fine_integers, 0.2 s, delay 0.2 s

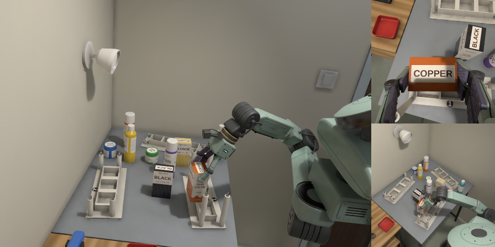R 569 -149 182, 50 12 -86, 23 -97 0, 71. Base. Camera 657 790 800, -2 -90 -43, -99 -3 11
56881,-14884,18230,-29512,-3447,-8094,7120,0,0,0

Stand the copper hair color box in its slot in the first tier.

52108,-14625,15389,-29845,-2280,-8003,6998,-3,-4,0
